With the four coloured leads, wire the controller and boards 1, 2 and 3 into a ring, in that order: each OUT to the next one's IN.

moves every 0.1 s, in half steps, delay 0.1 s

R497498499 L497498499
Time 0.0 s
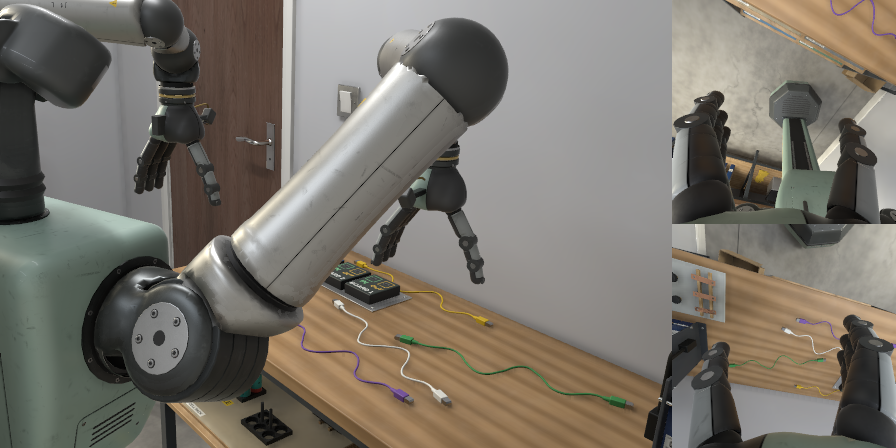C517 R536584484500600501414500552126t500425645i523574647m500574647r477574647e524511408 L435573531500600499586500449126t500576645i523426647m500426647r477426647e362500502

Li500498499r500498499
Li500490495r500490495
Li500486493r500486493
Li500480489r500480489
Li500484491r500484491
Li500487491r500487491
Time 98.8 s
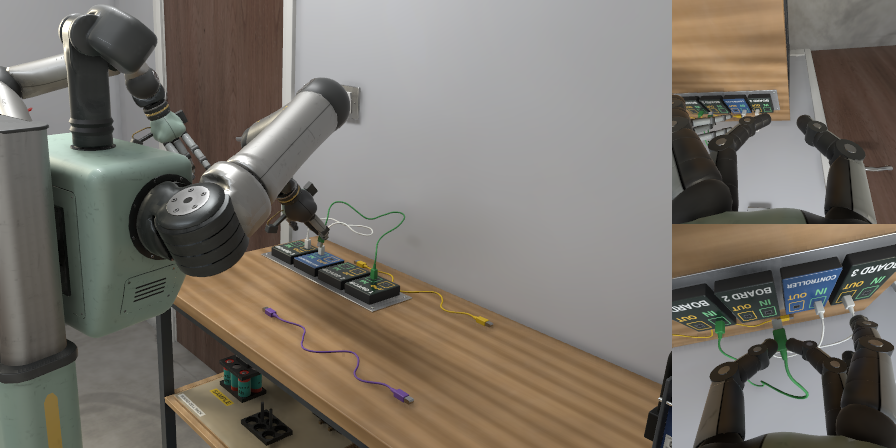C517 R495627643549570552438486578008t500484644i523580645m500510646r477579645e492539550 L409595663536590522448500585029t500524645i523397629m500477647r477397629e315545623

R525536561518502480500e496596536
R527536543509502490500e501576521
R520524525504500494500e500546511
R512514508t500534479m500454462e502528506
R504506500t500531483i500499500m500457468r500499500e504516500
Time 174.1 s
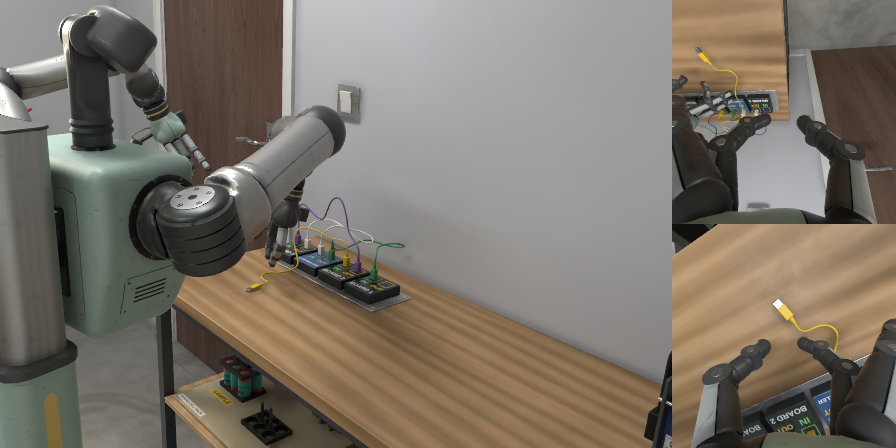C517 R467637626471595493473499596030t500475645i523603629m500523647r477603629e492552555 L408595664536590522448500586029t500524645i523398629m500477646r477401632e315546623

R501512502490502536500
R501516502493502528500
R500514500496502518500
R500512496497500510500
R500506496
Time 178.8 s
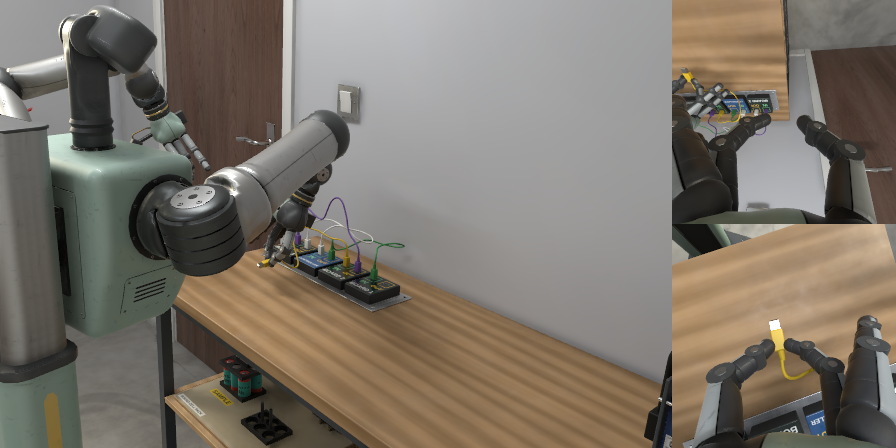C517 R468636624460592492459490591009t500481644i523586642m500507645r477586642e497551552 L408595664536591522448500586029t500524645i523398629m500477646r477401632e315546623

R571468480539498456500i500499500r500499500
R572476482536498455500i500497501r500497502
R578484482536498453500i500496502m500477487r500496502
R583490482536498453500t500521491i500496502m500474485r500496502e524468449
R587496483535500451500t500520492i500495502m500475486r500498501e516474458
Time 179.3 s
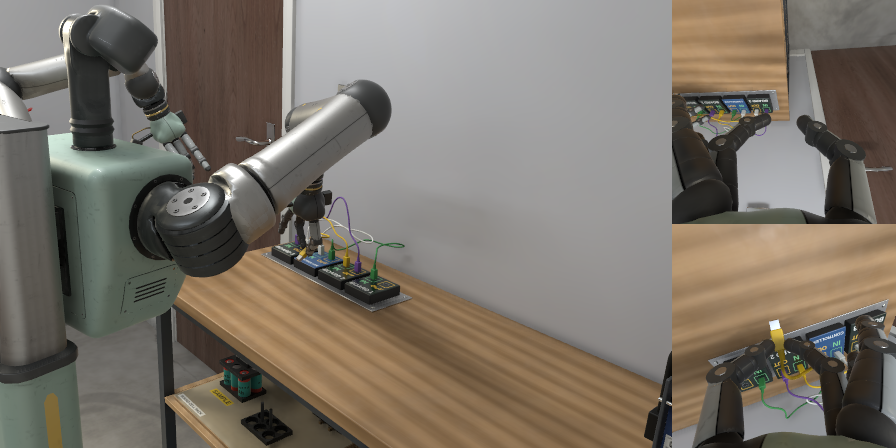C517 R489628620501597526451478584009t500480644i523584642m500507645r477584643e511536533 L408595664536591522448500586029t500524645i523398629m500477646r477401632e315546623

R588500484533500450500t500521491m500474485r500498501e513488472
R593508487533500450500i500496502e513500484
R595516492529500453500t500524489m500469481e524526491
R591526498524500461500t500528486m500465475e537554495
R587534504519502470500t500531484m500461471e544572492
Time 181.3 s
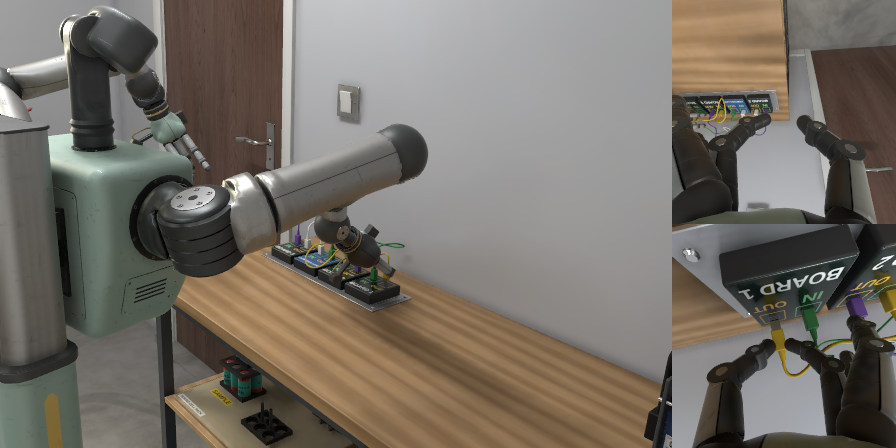C517 R533641620555561557438484577009t500481644i523577646m500508646r477576646e525554524 L408595665536591522448500586029t500524645i523398629m500477646r477401632e315546623

R501508497
R499508498
R500508496t500521491i500501499m500470482r500501499
R500506496t500525488m500466477
Rt500528485m500461472
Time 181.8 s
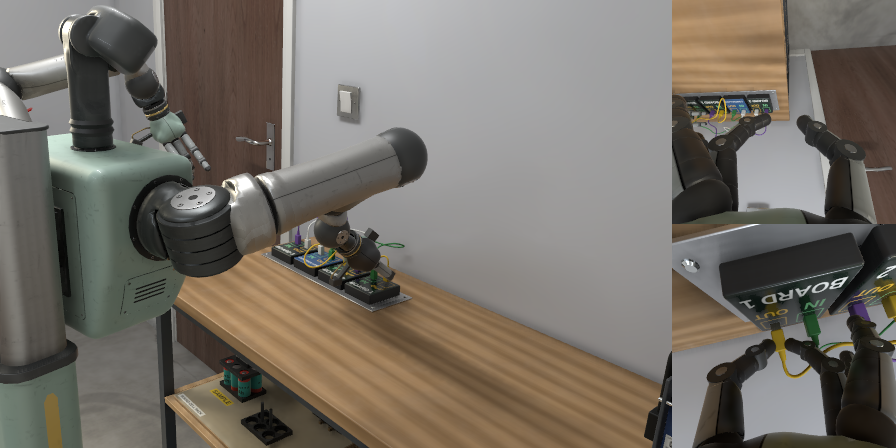C517 R533643620555561557438484577009t500481644i523577646m500508646r477576646e526555524 L408595664536590522448500586029t500524645i523398629m500477646r477401632e315546623

Rt500531482m500458467r500501500
Rt500536478m500453459
R501510497
R501516497t500535479
R501520497
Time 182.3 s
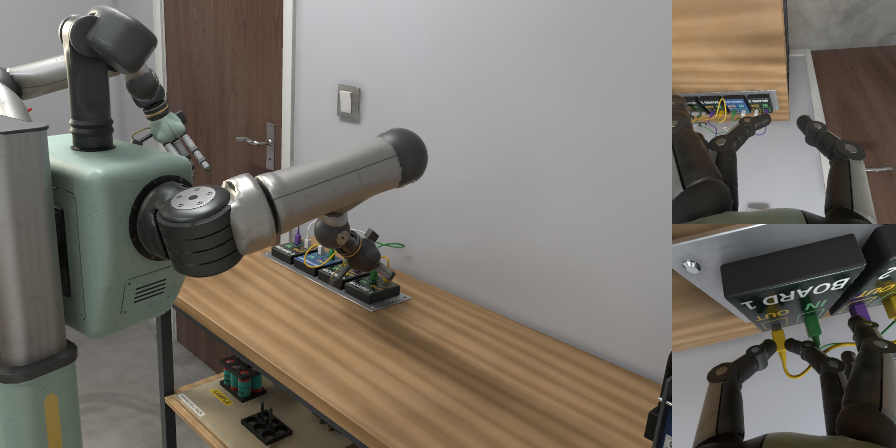C517 R534644620555561557438484577008t500483643i523578645m500508646r477578645e526555524 L408595664536591522448500586029t500524645i523398629m500477646r477401632e315546623

R501524497497498503500
R502522499494498507500e510524492
R504520499495498508500e513526489
R504516499504504505500
R501518497511508500500
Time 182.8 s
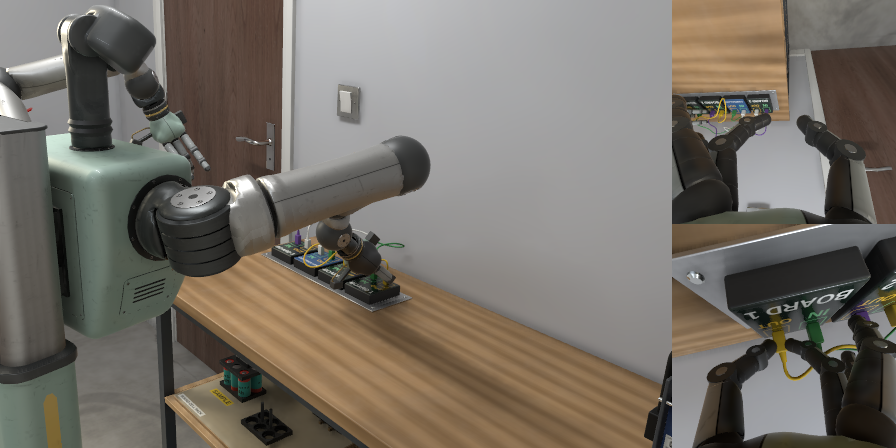C517 R534646620553563557437484576008t500483643i523578645m500508645r477578645e527558523 L408595664536590522448500586029t500524645i523398629m500477646r477401632e315546623

R499518498506504493500
R499520498498498490500
R502520499492494496500
R502520499491492505500
R502518499496498508500
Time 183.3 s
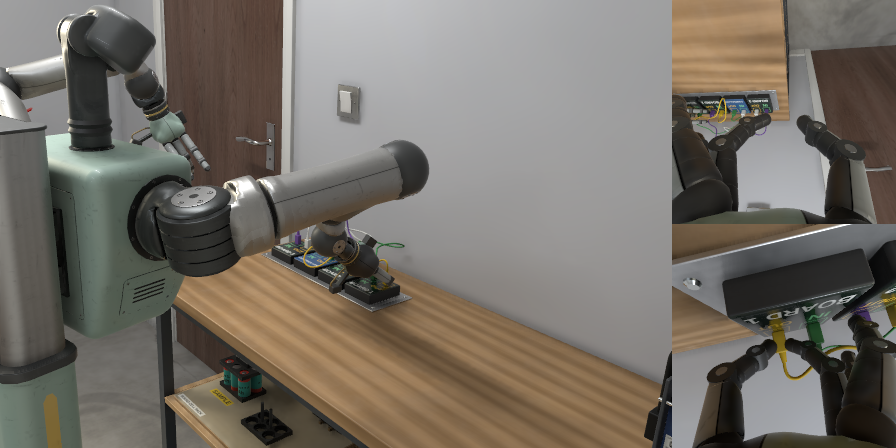C517 R533646620557558558437485576007t500483643i523578645m500508645r477578645e527560524 L408595664536590522448500586029t500524645i523398629m500477646r477401632e315546623

R502514499501504508500
R502506499500504504500
R499498498
R499496498498500501500
hold
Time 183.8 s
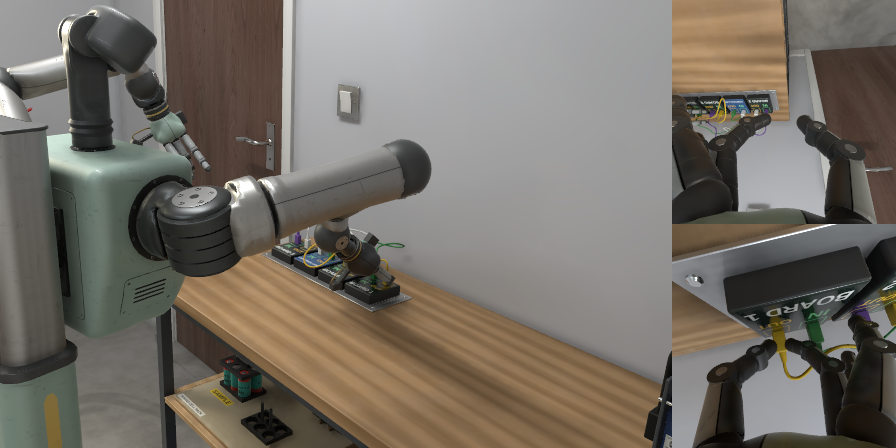C517 R533646619555561557438484577007t500483643i523578645m500508646r477578645e527560523 L408595665536591522448500586029t500524645i523398629m500477646r477401632e315546623

hold
hold
Rt500527486m500460471
R499500498t500510497m500484493
Rt500499500m500500501
Rm500501500
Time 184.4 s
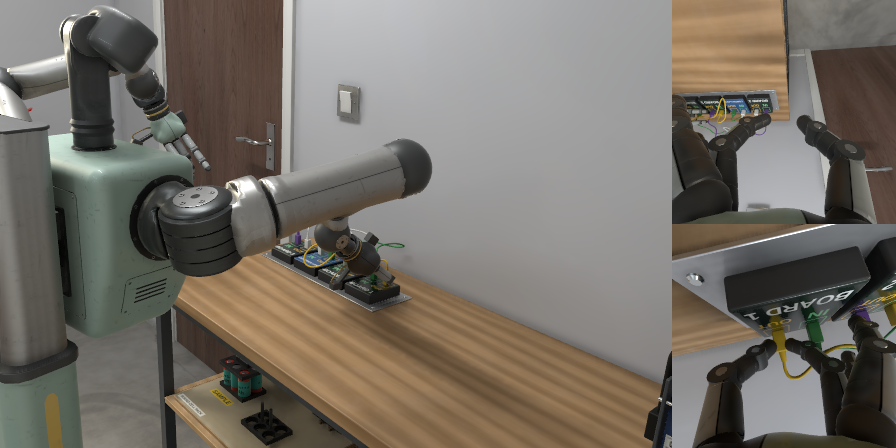C517 R533646619554561557438484577008t500482643i523578645m500508646r477578645e527559523 L408595664536591522448500586029t500524645i523398629m500477646r477401632e315546623

Rt500500499
R503500497t500500499m500500499
R502500495t500498499i500502499m500502499r500502499
Rt500497500m500503499
R498496494
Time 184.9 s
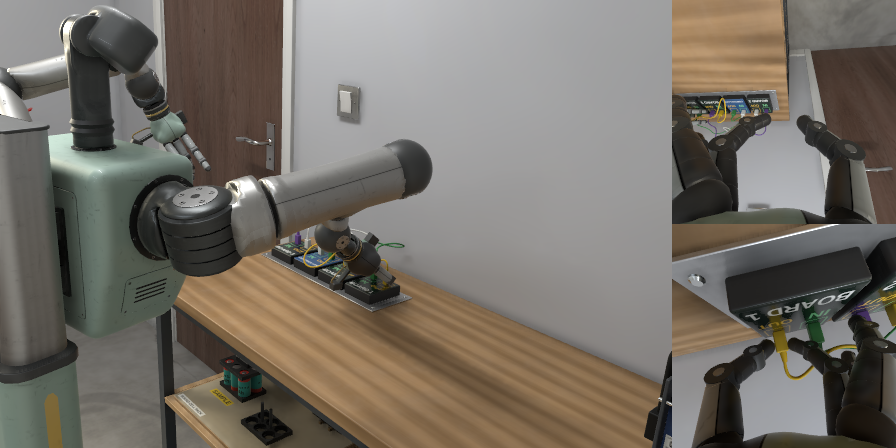C517 R534646619554561557438484577015t500480643i523578644m500512646r477578645e528559523 L408595664536591522448500586029t500524645i523398629m500477646r477401632e315546623

R493490492t500499501
R487480483t500501500e497484499
R482474475t500498501i500510495m500505501r500511494
R478462463498500501500t500493501i500516491m500511501r500516491
R474448454496500501500t500489501m500514501r500516490
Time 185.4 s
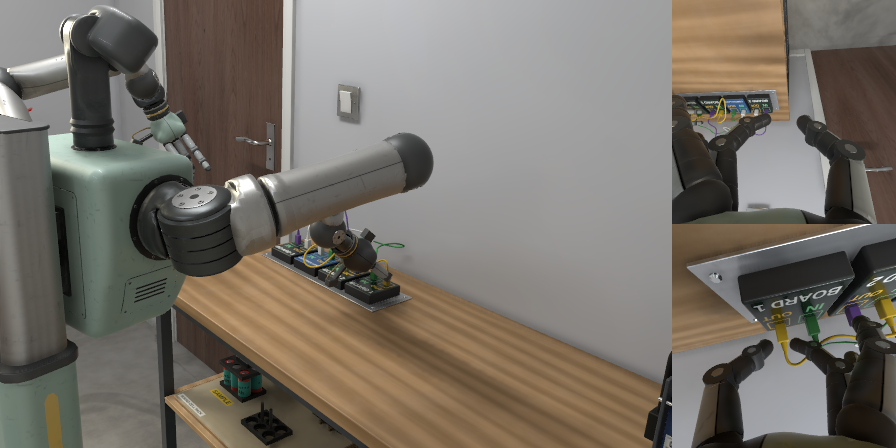C517 R530642615554562557438484577020t500478644i523584642m500515646r477584642e528556522 L408595664536591522448500586029t500524645i523398629m500477646r477401632e315546623

R475438443491500503500t500486501i500512492m500515500r500513491
R478434436486500507500t500486501i500510493m500514500r500509493e499448464
R479434427482500509500t500486500m500513500r500506495e500444453
R480440422480500510500t500486500i500505496m500512500r500503497e497446452
R481444420480500510500t500490500m500509500r500502498e491434446
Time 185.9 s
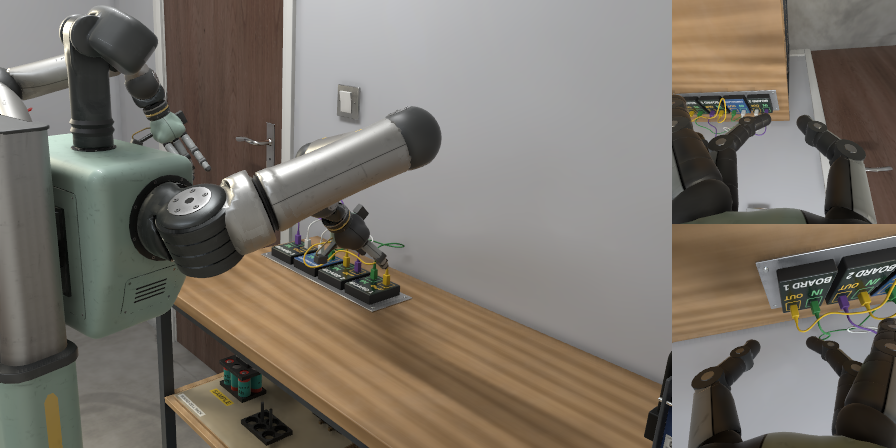C517 R523625599550571550438489577057t500461645i523601631m500536647r477601631e528544512 L408595664536591522448500586029t500524645i523398629m500477646r477401632e315546623

R480446416480500510500t500495500e478422442
R477446410479500512500t500499500e478428434
R475448409479498512500t500501500e482444428
R477448408479498512500e477446425
R479454414481500511500e478460429
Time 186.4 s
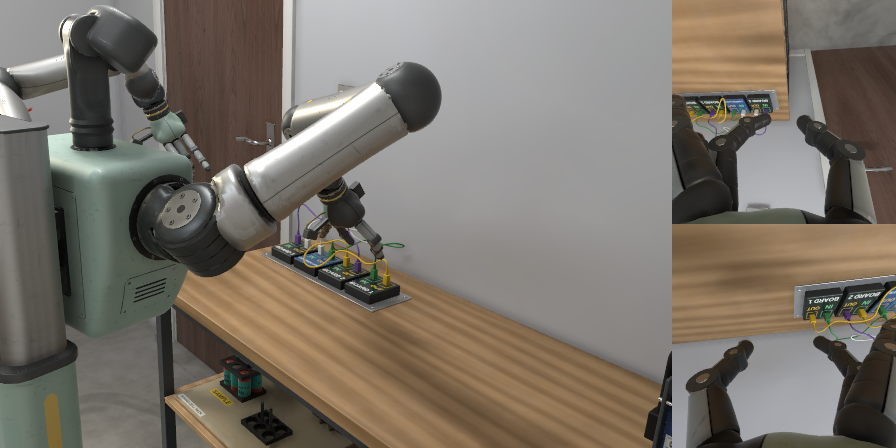C517 R517611576541583537437496578070t500454645i523603629m500542647r477602629e524527494 L408595664536591522448500586029t500524645i523398629m500477646r477401632e315546623

R483462430486500507500e487478443
R486474450491500505500e494492460
R491484469
R496492482
R499496492498500501500
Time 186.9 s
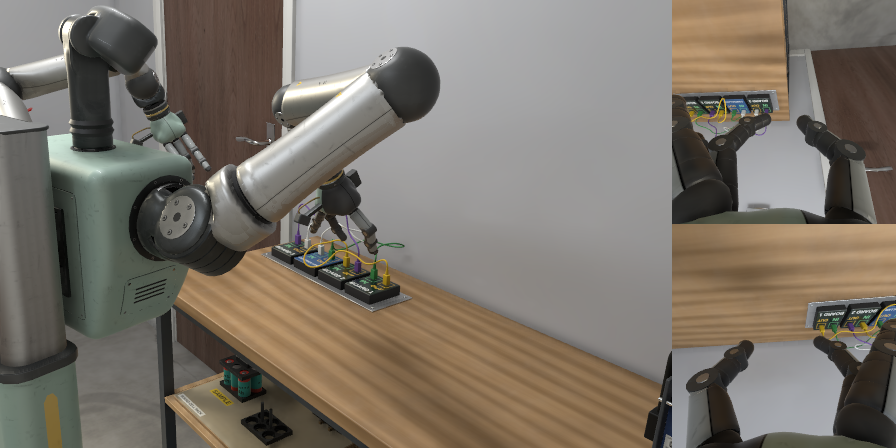C517 R512604561537588530437500578070t500455645i523603629m500542647r477602629e521521479 L408595664536591522448500586029t500524645i523398629m500477646r477401632e315546623

hold
hold
hold
hold
hold
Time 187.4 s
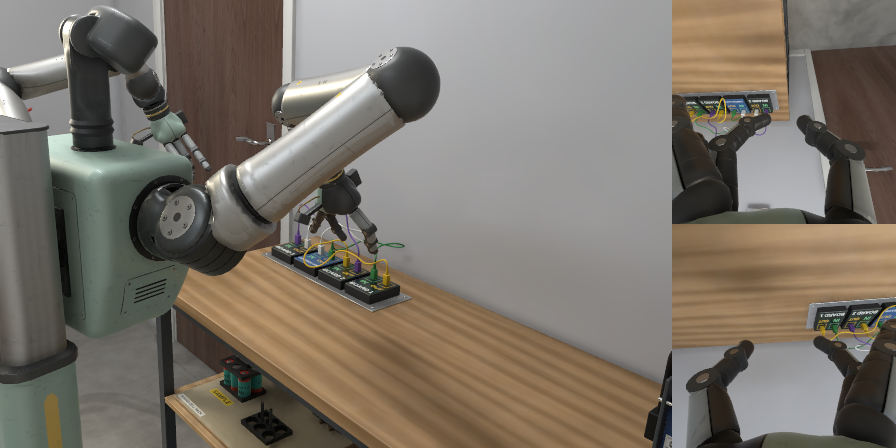C517 R512603561536588529437500578070t500455645i523603629m500542647r477602629e521521478 L408595664536591522448500586029t500524645i523398629m500477646r477401632e315546623

hold
hold
hold
hold
hold
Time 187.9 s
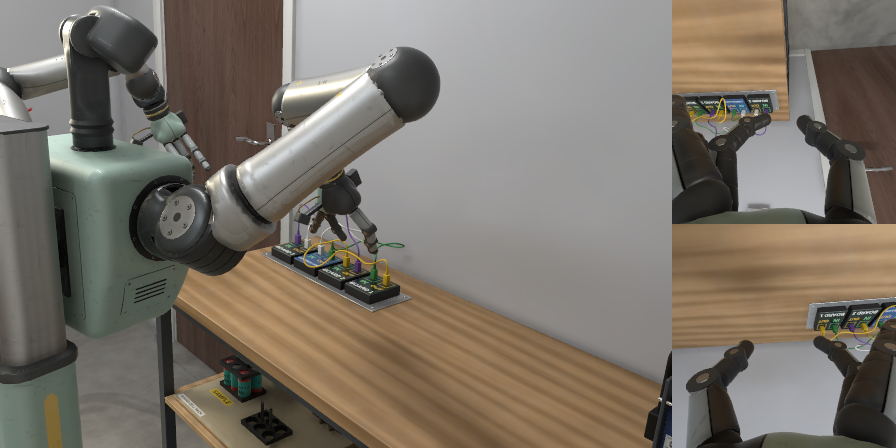C517 R512603561536588529437500578070t500455645i523603629m500542647r477602629e521521479 L408595664536591522448500586029t500524645i523398629m500477646r477401632e315546623

done
